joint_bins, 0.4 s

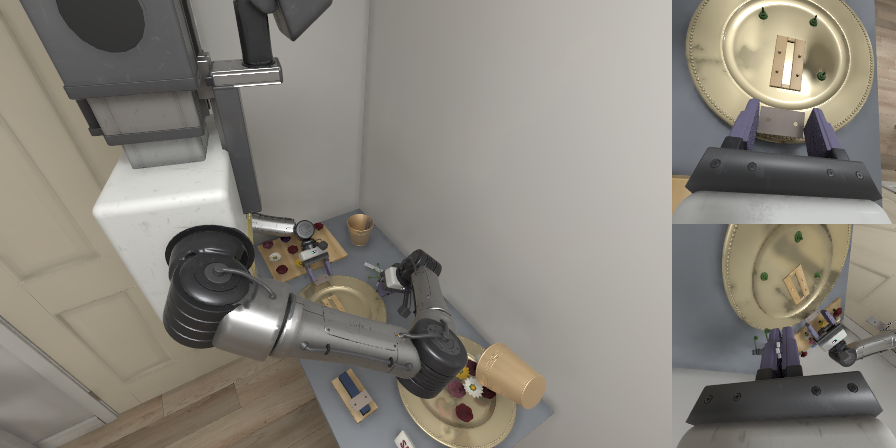R joints 64 17 -96 81 -79 67 -27, 431 18 180, -43 33 -84, -89 2 46, 2. L joints -24 26 -5 104 73 -62 96, 274 217 62, 20 -74 -64, -97 -26 0, 57. Torso joints 671. Base. Camera 151 -542 975, 17 73 -66, 97 -23 0

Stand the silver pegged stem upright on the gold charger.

128 132 129 135 157 150 169 0 128 128 128 128 128 128 128 125 128 128 128 128
